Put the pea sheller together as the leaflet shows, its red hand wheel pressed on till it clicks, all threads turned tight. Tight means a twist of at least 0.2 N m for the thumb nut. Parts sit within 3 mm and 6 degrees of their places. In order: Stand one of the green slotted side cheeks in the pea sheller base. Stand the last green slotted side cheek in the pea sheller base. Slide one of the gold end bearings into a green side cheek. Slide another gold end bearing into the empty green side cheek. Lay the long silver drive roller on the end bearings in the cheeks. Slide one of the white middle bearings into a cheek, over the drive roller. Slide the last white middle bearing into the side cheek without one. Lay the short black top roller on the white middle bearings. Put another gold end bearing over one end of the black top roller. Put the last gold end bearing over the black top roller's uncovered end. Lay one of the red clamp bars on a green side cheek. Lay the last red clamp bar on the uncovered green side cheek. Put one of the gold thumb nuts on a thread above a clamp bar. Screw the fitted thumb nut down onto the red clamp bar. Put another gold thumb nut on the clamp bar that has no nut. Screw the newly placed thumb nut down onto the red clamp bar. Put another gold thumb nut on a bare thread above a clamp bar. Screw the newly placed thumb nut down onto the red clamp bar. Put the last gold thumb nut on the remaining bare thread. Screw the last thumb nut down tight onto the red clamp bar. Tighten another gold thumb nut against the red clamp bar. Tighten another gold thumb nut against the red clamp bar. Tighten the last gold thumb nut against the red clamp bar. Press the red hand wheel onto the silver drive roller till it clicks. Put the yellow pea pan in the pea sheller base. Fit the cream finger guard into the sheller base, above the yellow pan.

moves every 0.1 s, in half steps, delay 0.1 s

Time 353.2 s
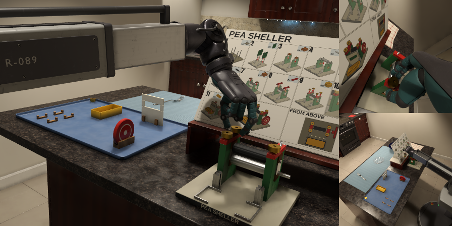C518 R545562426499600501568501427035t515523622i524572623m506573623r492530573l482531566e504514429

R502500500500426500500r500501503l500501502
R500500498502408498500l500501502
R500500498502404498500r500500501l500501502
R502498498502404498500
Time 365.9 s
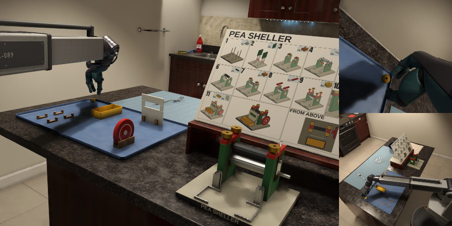C518 R428583582511599513427499568032t515525622i524571623m507571623r491532578l481532571e437533535

R498504506500486500500
hold
hold
hold
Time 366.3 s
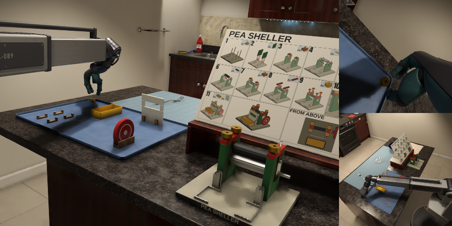C518 R426585584510598515419499559032t515525622i524571623m507571623r491532578l481532571e438534540

hold
R498516500
R494530502
R496536502
R500530500500498500500
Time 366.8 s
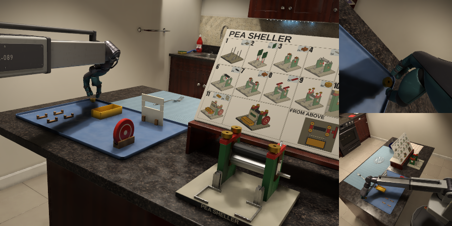C518 R426589584510598515419499559032t515525622i524571623m507571623r491532578l481532571e437537540

R502522498
R502512498500500500500
R504506498
R504506498
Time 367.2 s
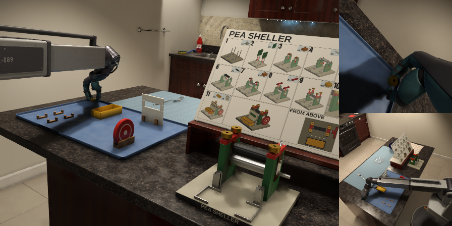C518 R426593584510598515419499558032t515525622i524571623m507571623r491532578l481532571e437541540

R504504498
Rt500499500
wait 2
Rt500502500i500498500m500496500
Rt500504500i500494500m500495500
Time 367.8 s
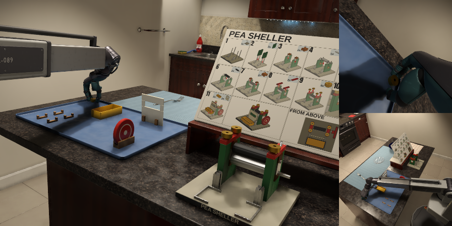C518 R426593584510598515419499558031t515525621i523571623m507571623r491532578l481532571e437542540

Ri500492500m500495500
Rt500504500i500494500m500495500
Rt500503500i500492499m500495500
Rt500503500
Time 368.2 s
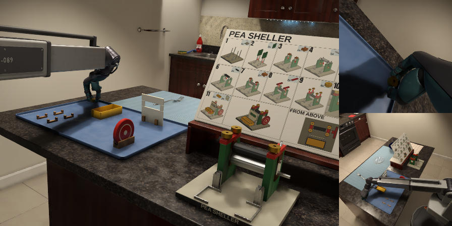C518 R426593584509598515419499558023t515529622i524569624m506565623r491532578l481532571e437542540

Rt500503500m500499499
Rt500504499m500497498
Rt501511496i499491498m499492497r500499496l501500497
Rt502518493i498487497m499489496l502499496
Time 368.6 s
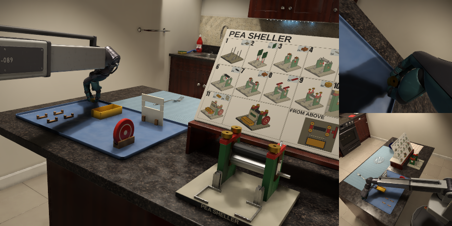C518 R426593584509598515419499558020t515531622i524567623m507564623r491532578l481532570e437542540

Rt502518493i498487497m499489496r500499496
Rt502518493i498486497r500499496l502500496
Rr500499496l502500496
Rr500499496l501500496
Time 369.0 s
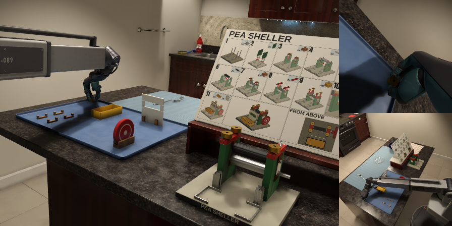C518 R426593584509598515419499558017t516533621i524566623m506562622r491530574l483531565e437542540

Rr500499496l501499496
Ri499490498l501499501
Rl501499501
hold
Rt501517494l501499502
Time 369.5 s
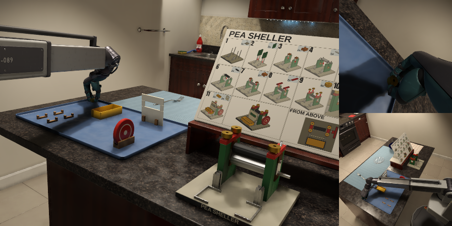C518 R426593584509598515419499558016t516533621i524567623m506562622r491529570l483530562e437542540

hold
Ri499493499l501500502
hold
hold
hold
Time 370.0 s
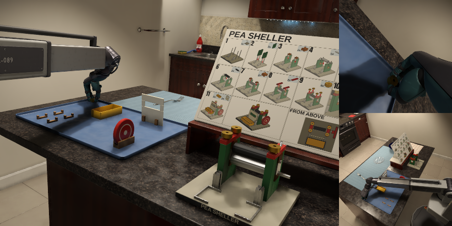C518 R426593584509598515419499558016t516533621i524567623m505562622r492529571l483529562e437542540

hold
R504480500
R504458500
R504446498l500500502
R502450498
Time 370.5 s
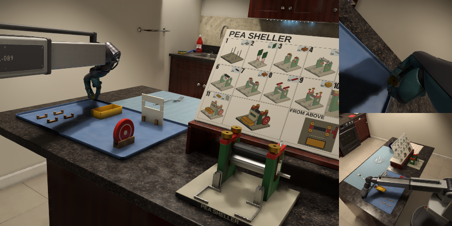C518 R426588584510598515419499558016t516533621i524567623m505562622r492529571l483529562e437538540

R502466500
hold
Ri499494499
hold
hold
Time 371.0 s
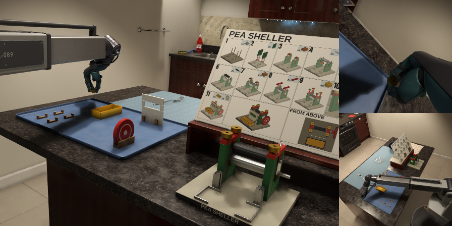C518 R426582584510598514419499558016t516533621i524567623m505562622r492529571l483529563e437532540

B498493500
B493480500
B488465500
B485454499
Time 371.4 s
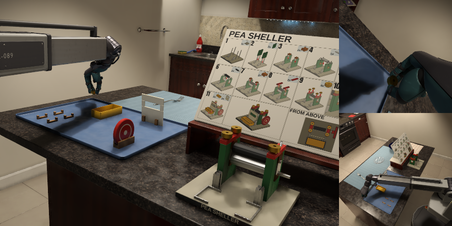C518 R428583580510599514419500558016t516533621i524567623m505562622r492529571l483529563e439532536

B483448499
B482447500
B483451500
B486460500
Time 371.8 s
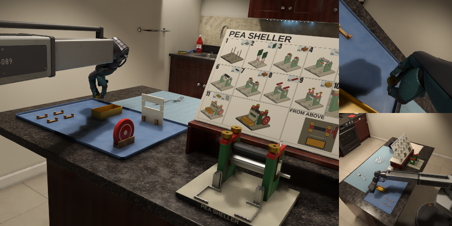C518 R438582558510598515419499558016t516533621i524567623m505562622r492529571l483529563e448532516

R500502502 B491472500
B495485500
hold
hold
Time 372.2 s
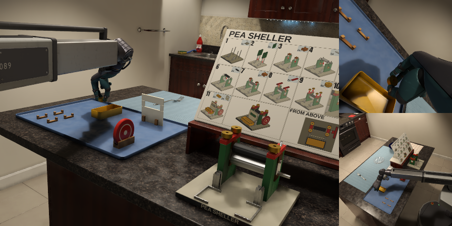C518 R442582548510598515419499559016t516533621i524567623m505562622r492529571l483529563e453532505

hold
hold
hold
hold
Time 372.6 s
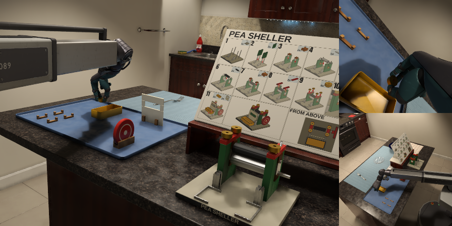C518 R442582549510598514419499558016t516533621i524567623m505562622r492529571l483529563e453532504

hold
R515488485500508500500
R530478468500518500500
R550470444500524500500
R565468429500526500500
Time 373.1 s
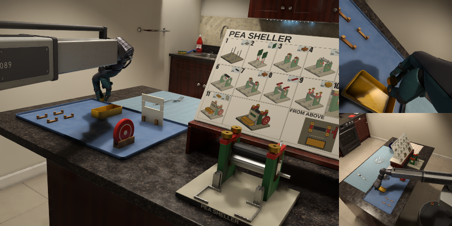C518 R444581546511598514423500563016t516533621i524567623m505562622r492529571l483529563e454530500

R576466418500526500500
R578470416498524500500
R576472416498522500500
R576472416498522500500
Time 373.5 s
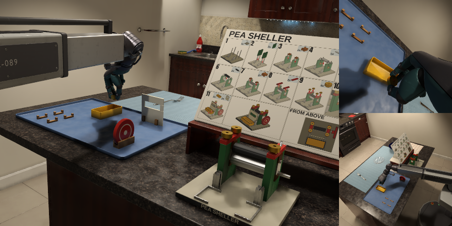C518 R459574530513598512435499576016t516533621i524567623m505562622r492529571l483529563e462525482

R578474414498522500500
R578476416498520500500
R578476416498520500500
R580476416498520498500
